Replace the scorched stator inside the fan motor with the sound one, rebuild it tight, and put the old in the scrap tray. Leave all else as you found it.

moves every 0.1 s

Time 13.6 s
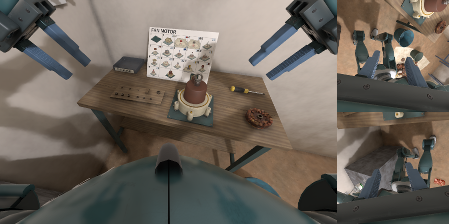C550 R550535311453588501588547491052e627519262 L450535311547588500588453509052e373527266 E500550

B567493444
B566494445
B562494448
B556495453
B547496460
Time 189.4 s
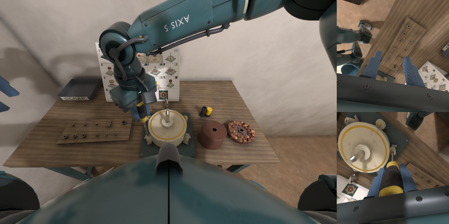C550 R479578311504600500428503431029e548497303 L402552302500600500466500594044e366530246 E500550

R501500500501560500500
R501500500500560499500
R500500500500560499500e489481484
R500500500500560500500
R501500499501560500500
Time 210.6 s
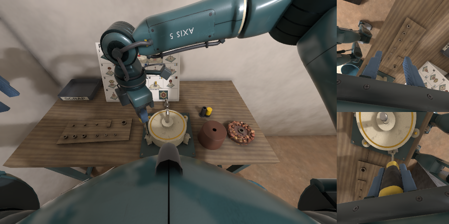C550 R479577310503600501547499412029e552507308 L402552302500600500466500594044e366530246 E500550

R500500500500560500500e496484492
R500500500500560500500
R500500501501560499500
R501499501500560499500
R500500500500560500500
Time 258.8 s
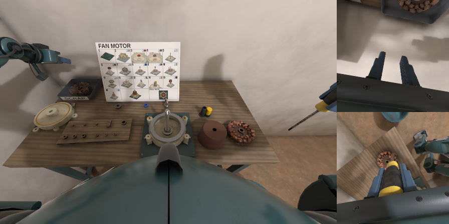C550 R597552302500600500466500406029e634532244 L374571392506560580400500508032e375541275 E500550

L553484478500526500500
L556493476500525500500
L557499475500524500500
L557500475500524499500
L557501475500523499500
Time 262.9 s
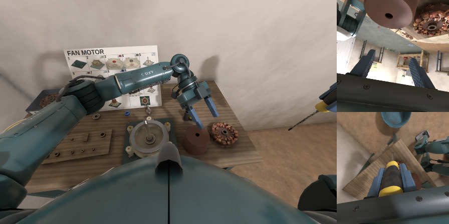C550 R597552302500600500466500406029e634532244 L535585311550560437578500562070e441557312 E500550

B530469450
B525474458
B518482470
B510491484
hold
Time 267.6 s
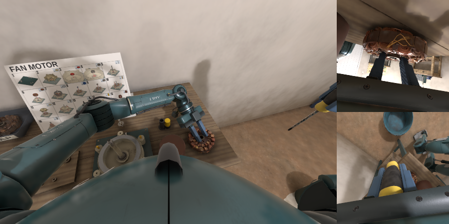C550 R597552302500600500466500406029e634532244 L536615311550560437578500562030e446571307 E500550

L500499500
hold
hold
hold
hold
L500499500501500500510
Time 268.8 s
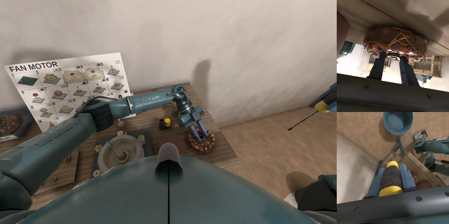C550 R597552302500600500466500406029e634532244 L536615311550560437578500562030e445570307 E500550

L501500501500485500500
L500500501500482500500
L500499501500483500500
L501500500500489500500
hold
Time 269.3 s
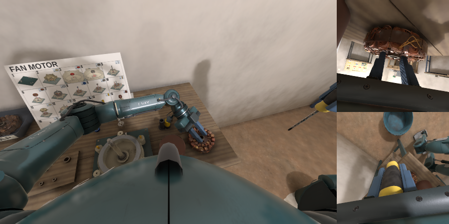C550 R597552302500600500466500406029e634532244 L536615311564560452560500580030e434573305 E500550

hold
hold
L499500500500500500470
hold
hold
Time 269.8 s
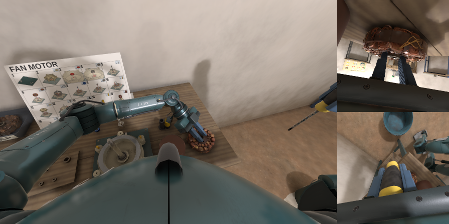C550 R597552302500600500466500406029e634532244 L536615311564560453559500581023e434573305 E500550

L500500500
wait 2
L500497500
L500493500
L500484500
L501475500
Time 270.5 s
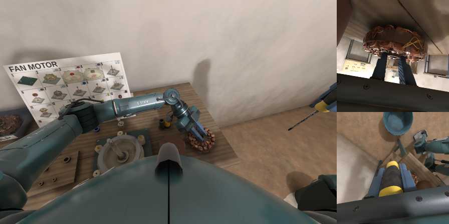C550 R597552302500600500466500406029e634532244 L536612311564561453559500581023e433571305 E500550

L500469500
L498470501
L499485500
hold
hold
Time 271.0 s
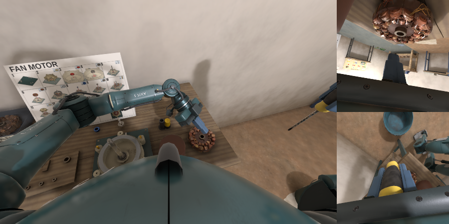C550 R597552302500600500466500406029e634532244 L536602311564560453559500581000e432567308 E500550

L500500500
L500500500
L500500500500500500540
L500500500500500500540
L500500500500500500540
L500500500500500500540
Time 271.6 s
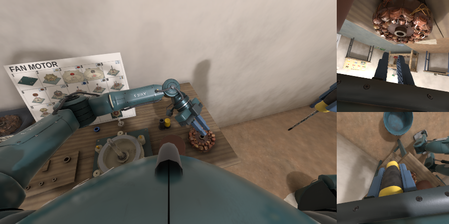C550 R597552302500600500466500406029e634532244 L536602311564560453559500581023e432567308 E500550

L500500500500500500540
L500500500500500500540
L500500500500500500534
hold
hold
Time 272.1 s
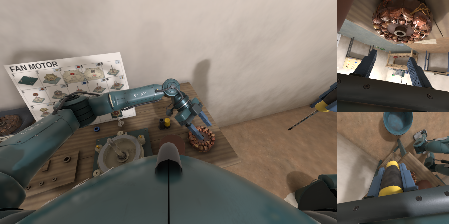C550 R597552302500600500466500406029e634532244 L536602311564560453559500581068e432567308 E500550

hold
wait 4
L500507501500500500460
L501514502500499500500
L502517502
L502516502
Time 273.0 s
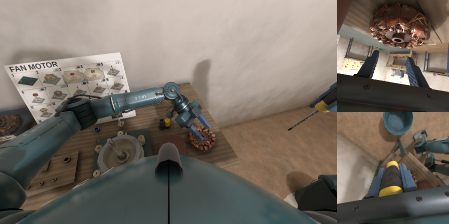C550 R597552302500600500466500406029e634532244 L537607312565560453558500581051e433569307 E500550

L501510501
hold
hold
hold
L500506501
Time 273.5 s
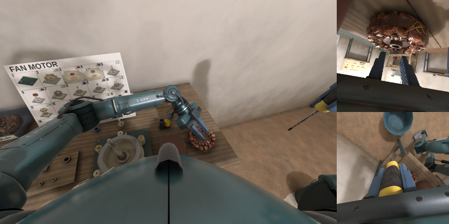C550 R597552302500600500466500406029e634532244 L537609312565560453558500581030e433570306 E500550

L500511501
L500512500
L500509500
L500508500
L500507500
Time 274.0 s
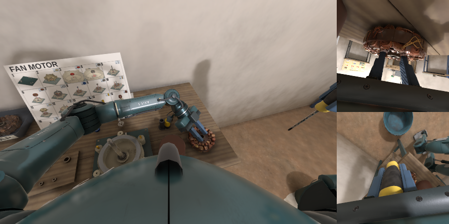C550 R597552302500600500466500406029e634532244 L537615312565560453558500581030e434573305 E500550

L500504500
hold
L500502500
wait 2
L500501500
L500500500500499500470
hold
L500499500500500500500
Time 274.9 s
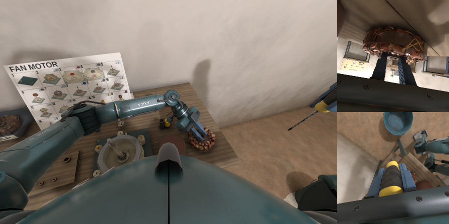C550 R597552302500600500466500406029e634532244 L537615312565560454558500582023e434573305 E500550

hold
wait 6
L500496501
L500491501
L500483501
L501475500
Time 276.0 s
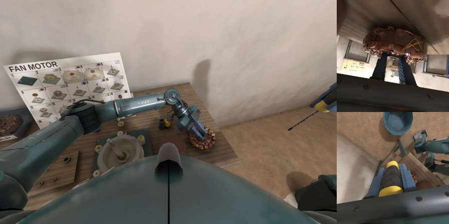C550 R597552302500600500466500406029e634532244 L537614312565561454558500581023e434572305 E500550

L500469500
L499469500
L499479500
hold
hold
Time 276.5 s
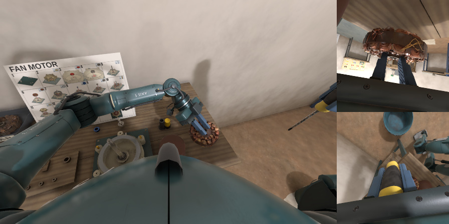C550 R597552302500600500466500406029e634532244 L537602312565560454558500581023e433567308 E500550

L500497500
hold
L499487500
L499469500
L499453500
L500449500
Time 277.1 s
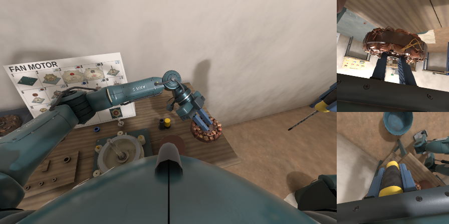C550 R597552302500600500466500406029e634532244 L537592312565560454558500581023e432562309 E500550

L500460500
L500479500
hold
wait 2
L499498500
hold
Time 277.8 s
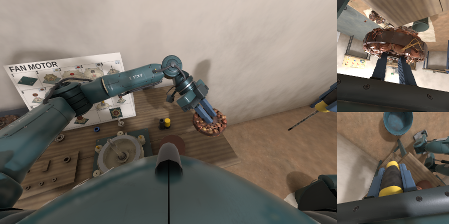C550 R597552302500600500466500406029e634532244 L537582312565560454558500581023e432558311 E500550

L499499500
hold
hold
hold
B499500501
B495504508
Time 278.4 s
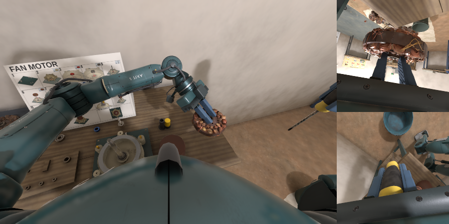C550 R597552302500600500466500406029e634532244 L537583312565560454558500581023e432558311 E500550

B487512520
B478520534
L496496498 B470526544
B465529551
B464530553
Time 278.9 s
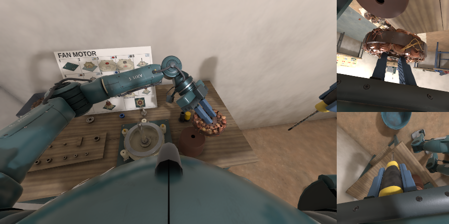C550 R597552302500600500466500406029e636532243 L537583312565560454558500581023e435558314 E500550

B466528550
B472523542
B480517530
B490509516
hold
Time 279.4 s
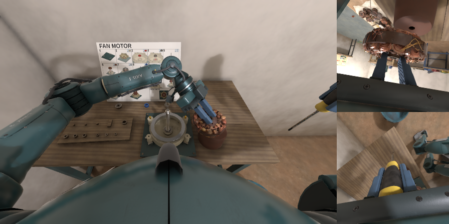C550 R597552302500600500466500406029e634532244 L537582312565560454558500581023e432558311 E500550

hold
hold
hold
hold
hold
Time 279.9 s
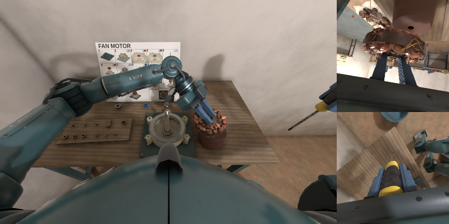C550 R597552302500600500466500406029e634532244 L537583312565560454558500581023e432558311 E500550

L499495500
L495480500
L490464500500499499500
L480460502500494499500
L470468503500489500500
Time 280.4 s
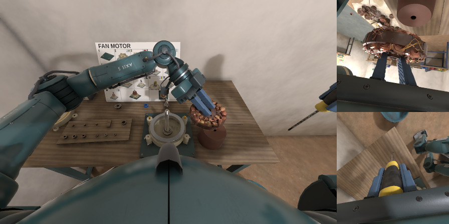C550 R597552302499600500466500406029e634532244 L531571312567560458553500585023e427553311 E500550

L462480505499485500500
L458489505499484499500
L455496505499484499500
L455497504500485499500
L455498504500485500500
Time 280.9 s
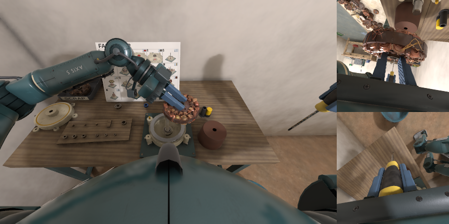C550 R597552302499600500466500406029e634532244 L511567315576560476530500596023e401550301 E500550

L455498505500484500500
L455498505500484500500e458493463
L455498505500485499500e461492460
L455498505500485499500e465491458
L455499505500485500500e468491456
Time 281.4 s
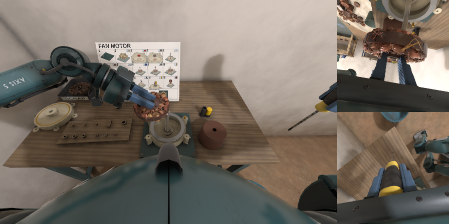C550 R597552302500600500466500406029e634532244 L485567317580560501498500600023e380547281 E500550

L460506504499486500500e476493460
L467513503499489499500
L481511501500494499500
L493503500
hold
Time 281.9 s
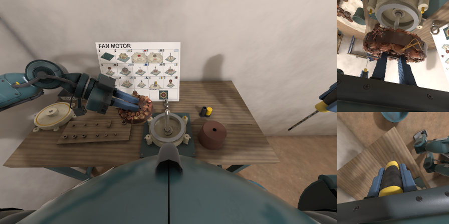C550 R597552302500600500466500406029e634532244 L474572318579560512485501599023e371545267 E500550

L500497500500500500500
hold
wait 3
L501497500
hold
hold
